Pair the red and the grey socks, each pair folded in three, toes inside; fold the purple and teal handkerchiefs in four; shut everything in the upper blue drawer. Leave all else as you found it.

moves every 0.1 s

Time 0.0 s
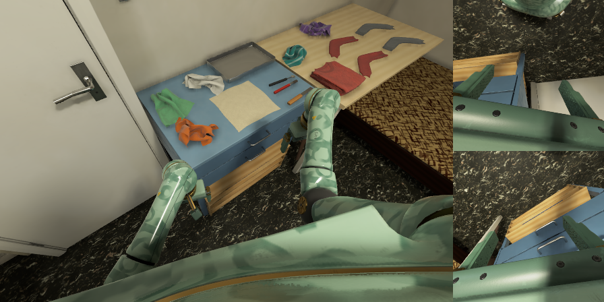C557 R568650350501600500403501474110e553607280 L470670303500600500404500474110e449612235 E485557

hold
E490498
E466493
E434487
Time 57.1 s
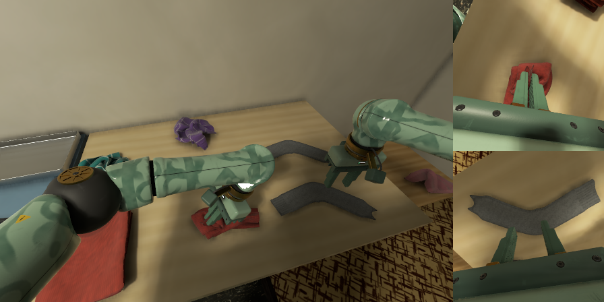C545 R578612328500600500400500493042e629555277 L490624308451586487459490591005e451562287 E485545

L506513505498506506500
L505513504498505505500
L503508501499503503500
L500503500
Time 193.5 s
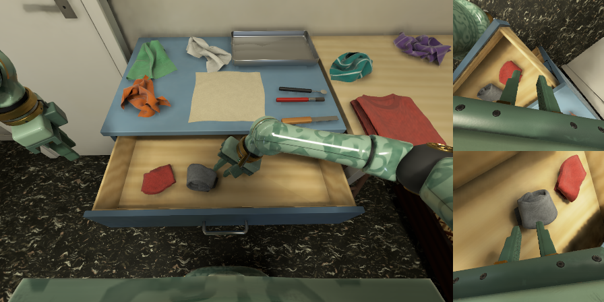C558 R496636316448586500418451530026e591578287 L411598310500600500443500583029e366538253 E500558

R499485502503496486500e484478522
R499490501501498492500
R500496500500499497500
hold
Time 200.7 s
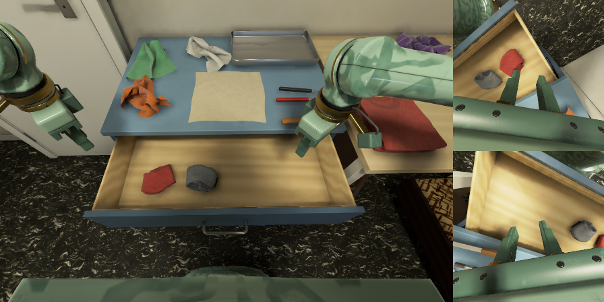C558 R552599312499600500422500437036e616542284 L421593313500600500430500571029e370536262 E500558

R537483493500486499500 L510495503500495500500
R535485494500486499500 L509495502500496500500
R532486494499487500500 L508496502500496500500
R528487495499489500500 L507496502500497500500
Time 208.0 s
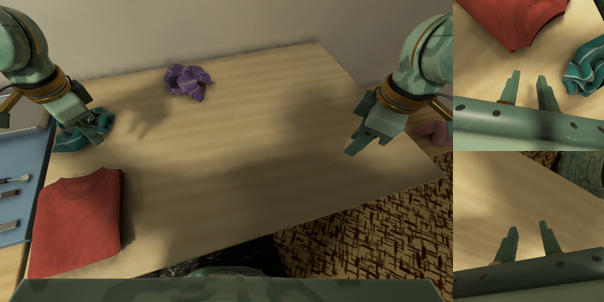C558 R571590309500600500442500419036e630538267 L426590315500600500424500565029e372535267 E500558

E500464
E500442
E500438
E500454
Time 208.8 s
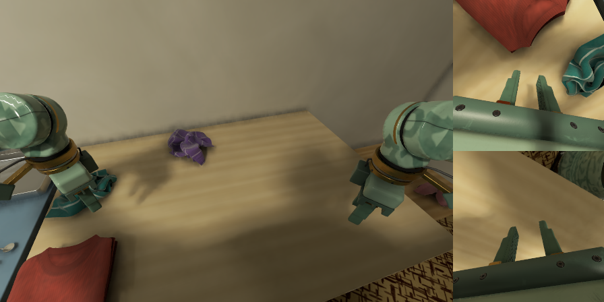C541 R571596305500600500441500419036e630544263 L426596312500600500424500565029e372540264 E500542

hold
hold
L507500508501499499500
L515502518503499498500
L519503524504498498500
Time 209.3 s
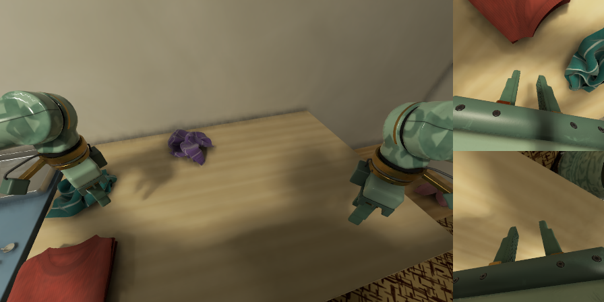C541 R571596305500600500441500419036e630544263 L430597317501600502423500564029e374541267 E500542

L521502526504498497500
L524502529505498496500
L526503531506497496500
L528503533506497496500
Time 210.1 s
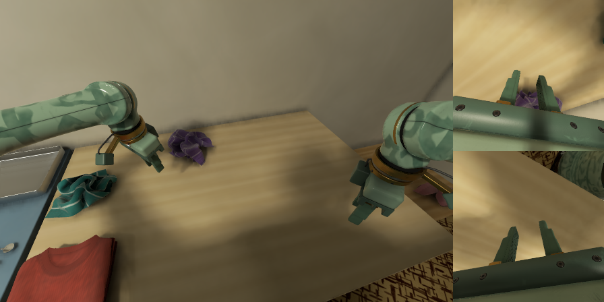C541 R571596305500600500441500419036e630544263 L454599346511598517418499557029e392545287 E500542

L529503535507497496500
L528502534506497496500
L527502533506497496500
L525502530506497496500
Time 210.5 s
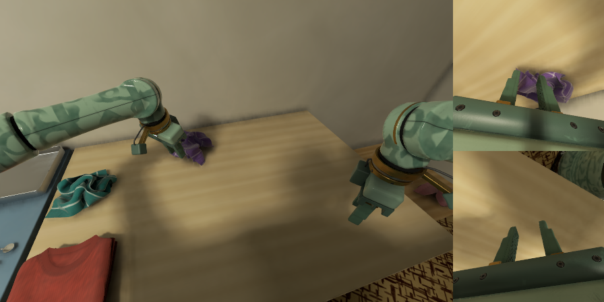C541 R571596305500600500441500419036e630544263 L466601360516595525416500554029e404549295 E500542

L522502527506498496500
L519501525505498497500
L517501521504498498500
L510500512503499499500
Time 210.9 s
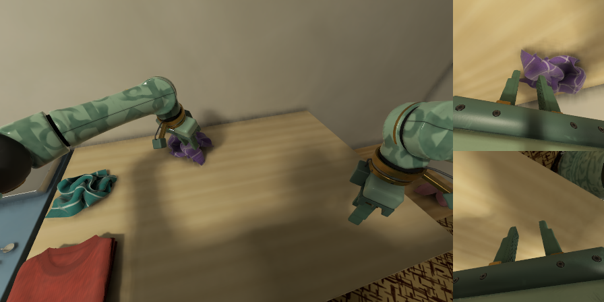C541 R571596305500600500441500419036e630544263 L474602370519593531414500551029e415551299 E500542

hold
hold
hold
L505510501501500500503
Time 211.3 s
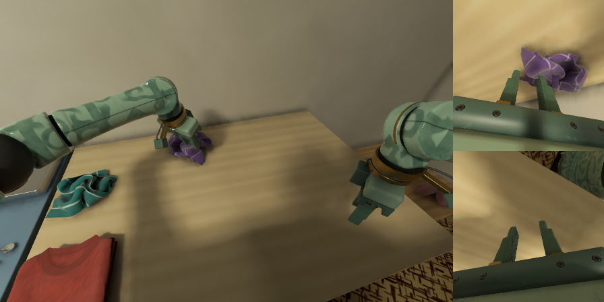C541 R571596305500600500441500419036e630544263 L474602371519593532414500551029e415551299 E500542

L509519502500500500505
L510522502
L509521501
L505518501
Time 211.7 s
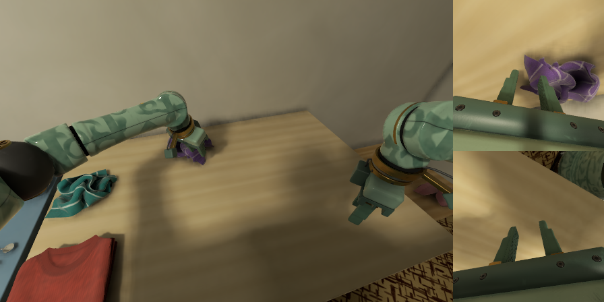C541 R571596305500600500441500419036e630544263 L478612372519593531414500551034e420556300 E500542

L501516500
L500514499
L500514499
L500514500
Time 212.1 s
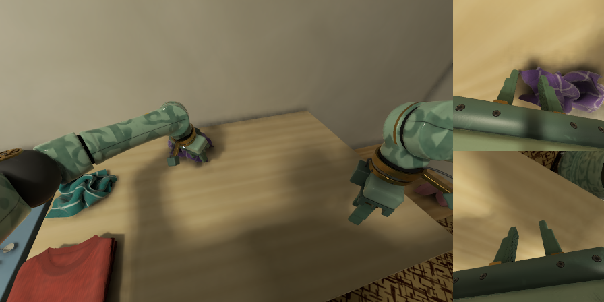C541 R571596305500600500441500419036e630544263 L478619372519593532414500551034e421560299 E500542

L500514500
L500511499
L500507499
L500506500e500500499
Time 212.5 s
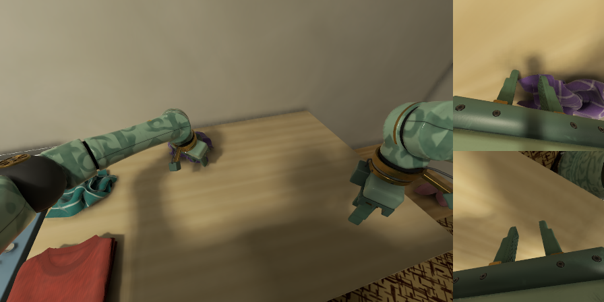C541 R571596305500600500441500419036e630544263 L479623372519593532414500551034e422562299 E500542

L500506500
hold
L500502499
hold
L500502499500500499500
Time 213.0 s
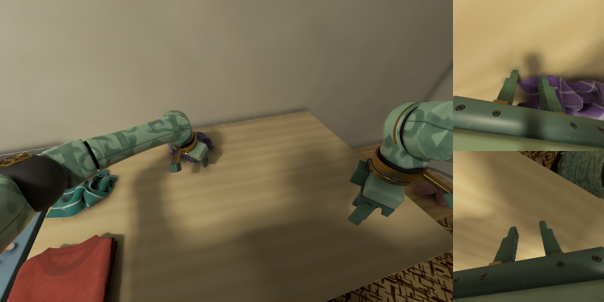C541 R571596305500600500441500419036e630544263 L479624372519593532414500551034e423562299 E500542

hold
hold
L500502500500500500495
hold
L500502499
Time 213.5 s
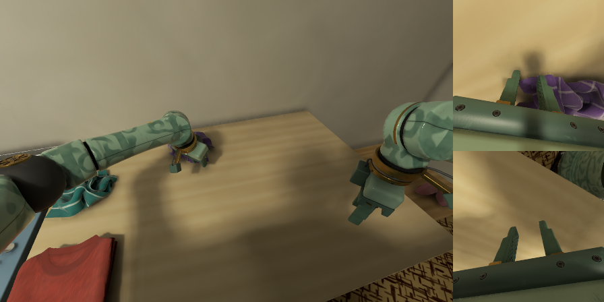C541 R571596305500600500441500419036e630544263 L479624372519593533414499551029e422562299 E500542

L500502499
hold
L500502499499500499495
hold
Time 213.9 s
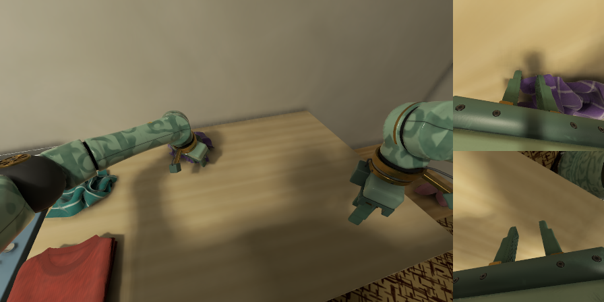C541 R571596305500600500441500419036e630544263 L478624372519593533414500551024e422562299 E500542

hold
L500502499499500500495
hold
hold
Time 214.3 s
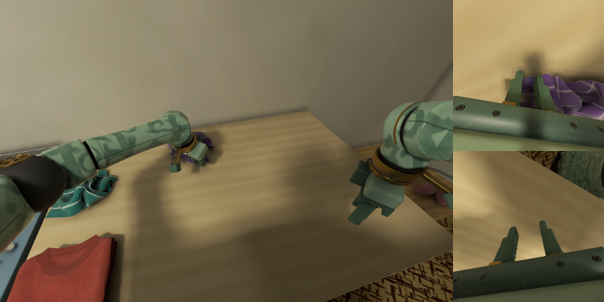C541 R571596305500600500441500419036e630544263 L478624372519593532414500551020e422562299 E500542

L500502499500500500495
hold
hold
L501502499499500499495
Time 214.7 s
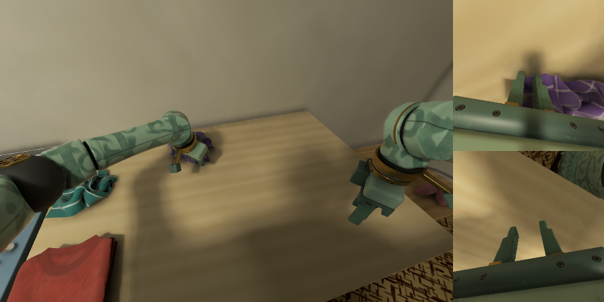C541 R571596305500600500441500419036e630544263 L478624372519593533414499551010e422562299 E500542

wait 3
L500502499
hold
L500502499500500500503
hold
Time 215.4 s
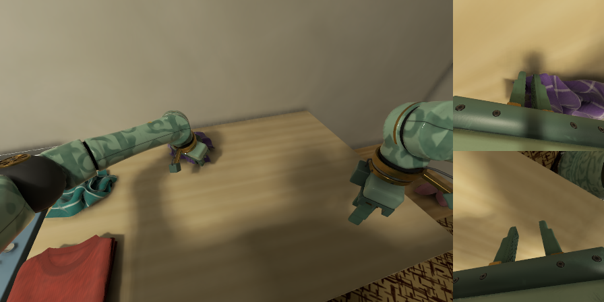C541 R571596305500600500441500419036e630544263 L479624372519593533414500551013e422562299 E500542

L500502499499500500495
hold
hold
L500502499500500500497
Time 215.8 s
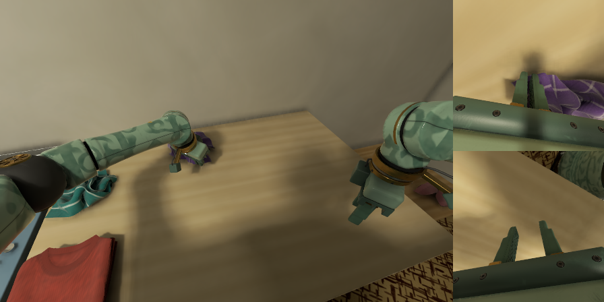C541 R571596305500600500441500419036e630544263 L478624372519593532414500551006e422562299 E500542

hold
L500502499500500500507
hold
hold
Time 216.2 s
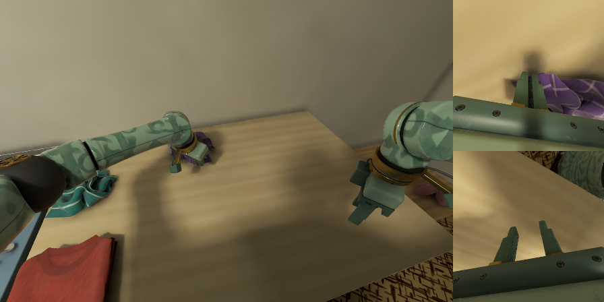C541 R571596305500600500441500419036e630544263 L479624372519593533414499551004e422562299 E500542

hold
L499502500499500499495
hold
hold
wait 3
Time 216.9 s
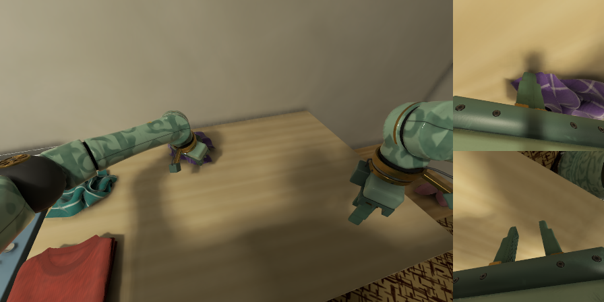C541 R571596305500600500441500419036e630544263 L479624372520593532414500551000e422562299 E500542

L500496499
L500489499
L500484500
L500484500500500501510
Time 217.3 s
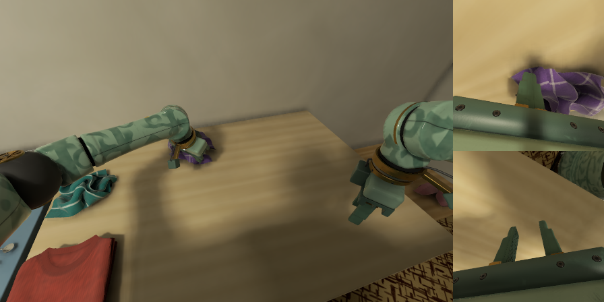C541 R571596305500600500441500419036e630544263 L479619372519593532414500551000e421560299 E500542

L500489500498502502500
L501492501495503503514
L502493502494503504500
L502494501494504504510
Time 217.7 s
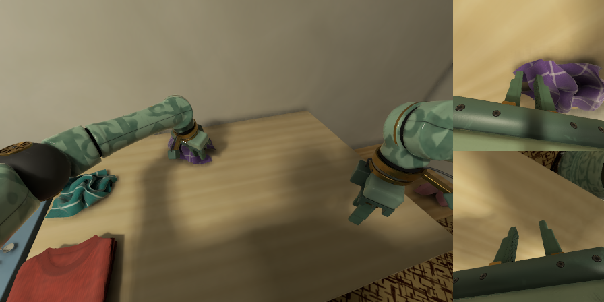C541 R571596305500600500441500419036e630544263 L479616372516596525416500555030e426557301 E500542

L501493501494504504500
L501493501495503503500
L501496500497502502500
hold
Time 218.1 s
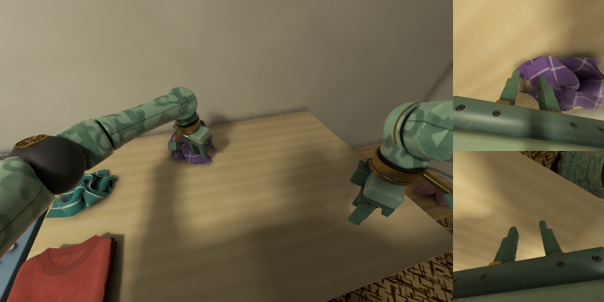C541 R571596305500600500441500419036e630544263 L479614373513597518419500558030e432555302 E500542

hold
L503503503503496499493
L507506505505493497485
L508507506505492497500
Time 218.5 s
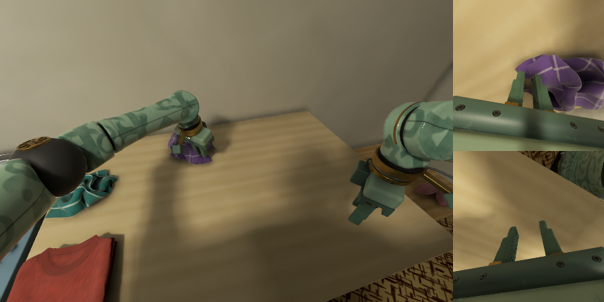C541 R571596305500600500441500419036e630544263 L481616374514596523415500553015e433556302 E500542

L507506506506491497494
L508506506506491497500
L507507506506492497492
L507507506506492497500
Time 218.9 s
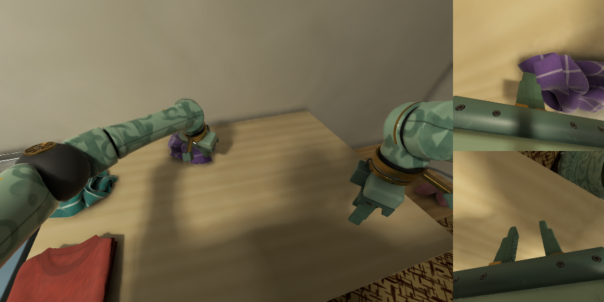C541 R571596305500600500441500419036e630544263 L484619377514593533409499541000e433558302 E500542

L507506505505492497500
L504507503503495498500
L501508501
L500509500501500500500
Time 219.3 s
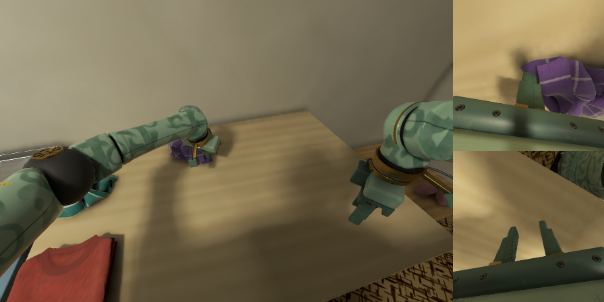C541 R571596305500600500441500419036e630544263 L486623379515591538406500535000e434561301 E500542

L500508499
L500505499
hold
hold
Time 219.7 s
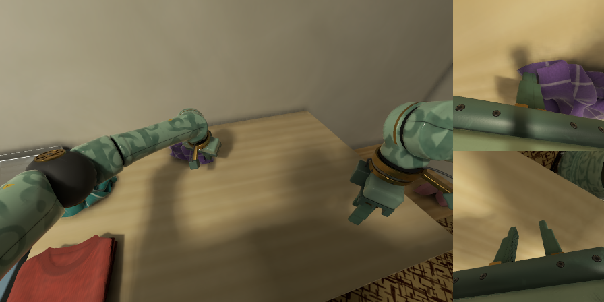C541 R571596305500600500441500419036e630544263 L486624379514591538406500535000e435562301 E500542

L506502495
L513502491e503498501
L517502489
L517502488
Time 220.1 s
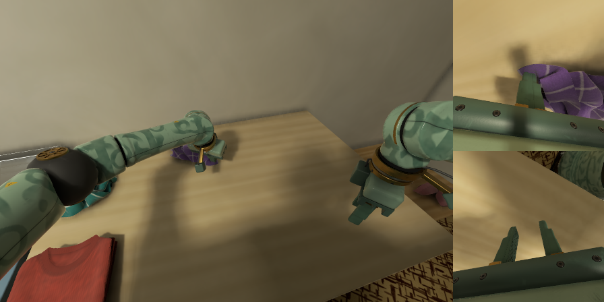C541 R571596305500600500441500419036e630544263 L491624375514591539406500535000e436561301 E500542

L517502488
L517502488
L517502489
L517502488
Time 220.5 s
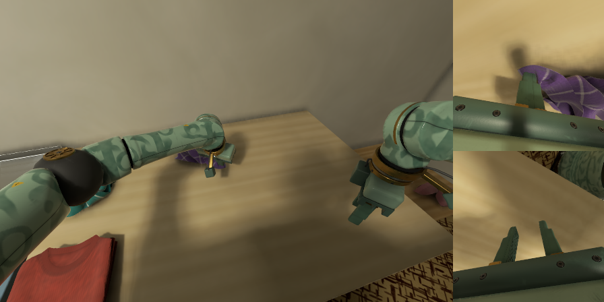C541 R571596305500600500441500419036e630544263 L499624371514591539406500535000e438561301 E500542

L516502482
L516502475
L515502472
L516502472
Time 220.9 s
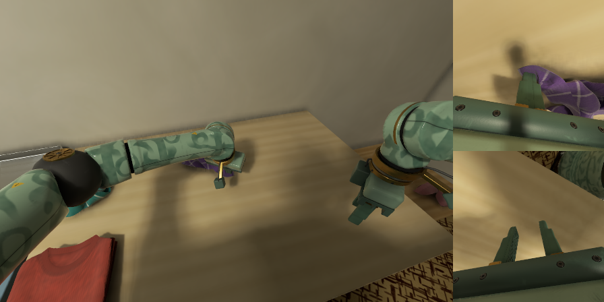C541 R571596305500600500441500419036e630544263 L505624361515591539406500535000e437562301 E500542

L515502472e501498501
L515502472
L515502472
L516502472
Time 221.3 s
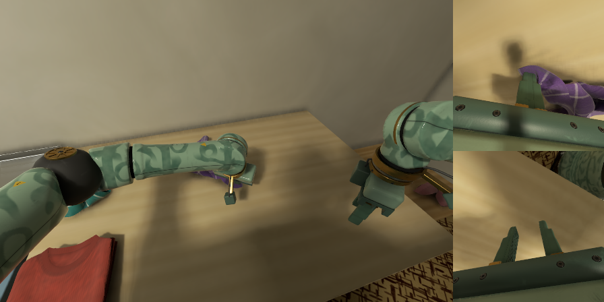C541 R571596305500600500441500419036e630544263 L512624349515591539406500535000e438561301 E500542

L516502472
L515502472
L515502472
L515502473
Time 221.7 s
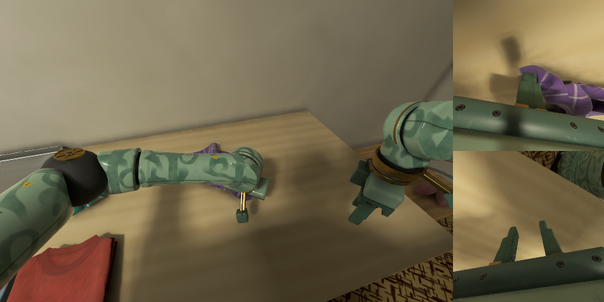C541 R571596305500600500441500419036e630544263 L519624338515591539406500535000e440561301 E500542

L516502472
L515502474
L509502483
hold
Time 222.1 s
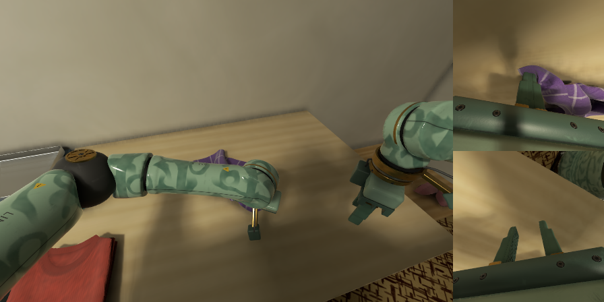C541 R571596305500600500441500419036e630544263 L523624329515591539407500535000e444562301 E500542

hold
hold
L498494497
L495485495
L494479496
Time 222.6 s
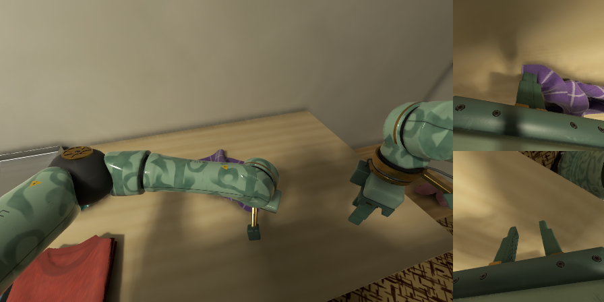C541 R571596305500600500441500419036e630544263 L522621328515591538407500535000e443560302 E500542

L494480495499500500510
L487484496499502501506
L478489497498504502505e479488502
L471491497497505502500e472488500
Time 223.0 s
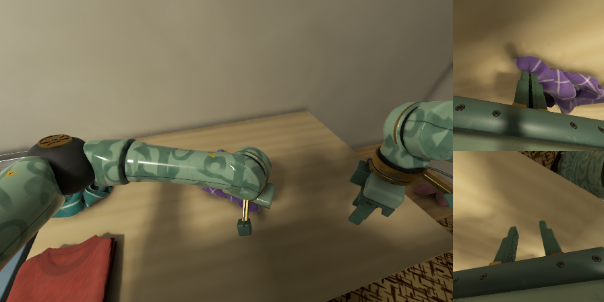C541 R571596305500600500441500419036e630544263 L516614327515592537408500538005e437555303 E500542

L467490496497505502505
L464488496497506502500
L461488496496507502503
L458488496496507502500
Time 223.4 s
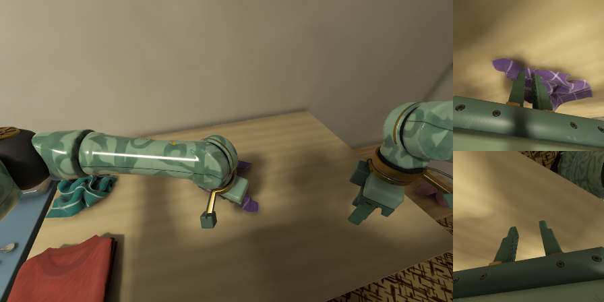C541 R571596305500600500441500419036e630544263 L501609325516594531412499547013e421551301 E500542

L457487495496507503504
L456486495496507503500
L455486495496508503504
L455487495496508503500
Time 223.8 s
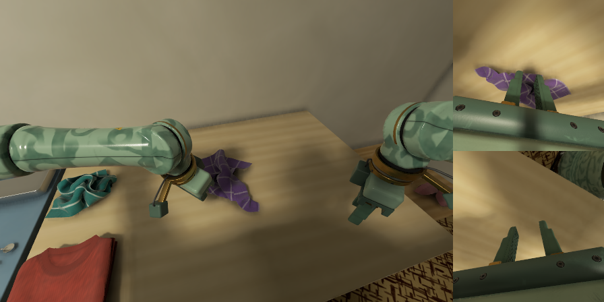C541 R571596305500600500441500419036e630544263 L482603323515596524418499557021e403546294 E500542

L456487496496507503504
L457487496496507502500
L459487496496507502503
L462488496496506503500
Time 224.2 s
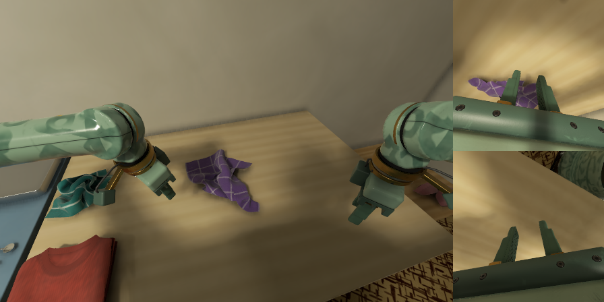C541 R571596305500600500441500419036e630544263 L463598322515597518424500565028e388543284 E500542

L465489496497506503500
L469491497497505502500
L474492498497504501500
L485495499499503501500
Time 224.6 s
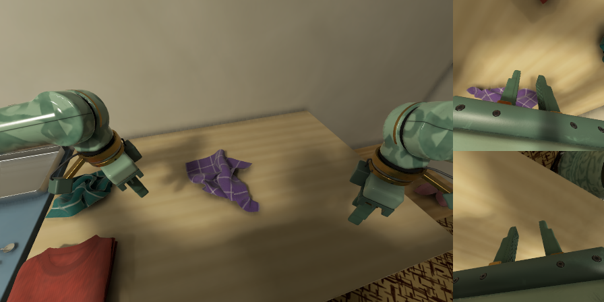C541 R571596305500600500441500419036e630544263 L449594320513598512430501571028e380541276 E500542

L496498499500501501503
hold
hold
hold
hold
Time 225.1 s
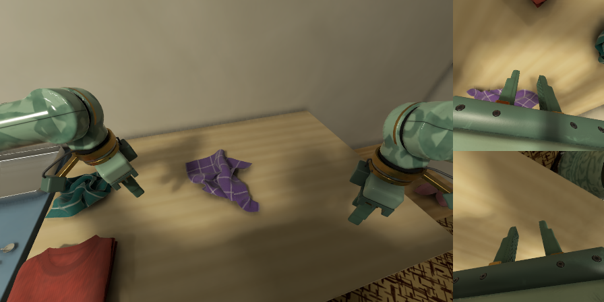C541 R571596305500600500441500419036e630544263 L448593320513598512430500572031e380541275 E500542

hold
hold
L500500500
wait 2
L500499500
hold
R498500502 L501500501
R489501512501503501500 L503502506500499500500
R480502524502506502497 L506505512501497499500
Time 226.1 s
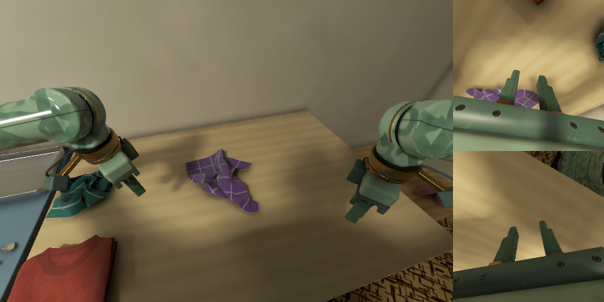C541 R569596308499600501440500420036e628544265 L449594322512598512430500571031e381541277 E500542

R475503530503506503500 L508507517501496499500
R475503530504506503500 L509507519501496499500
R475503529504507503500 L510508521502495499500
R475502530504507503500 L511509523503495499497
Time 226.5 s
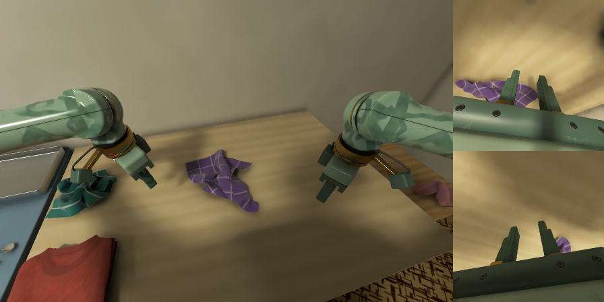C541 R559598320496600505432501426033e620546277 L453597330513598515425500566031e386543282 E500542

R475502531503506503500 L512509525502495499500
R475503530503506503496 L512509525502494499500
R475503530504507503500 L513510526503494499500
R475503530504507503497 L513510527503494498500
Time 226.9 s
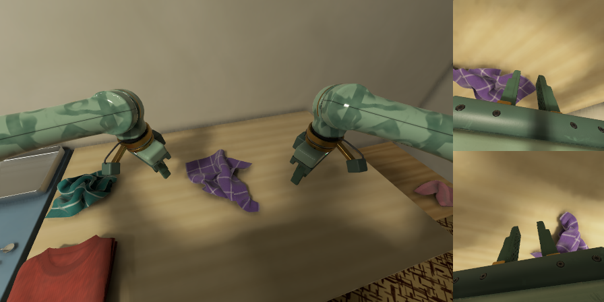C541 R548599334492599509425501433029e610548286 L458602341513597518420499560028e393546288 E500542

R475503530504507503500 L513510528503494498500
R474502530504506503500 L513510527503494499500
R475502530504506503500 L513510526503494499500
R476503529504507503500 L512510526502494499500
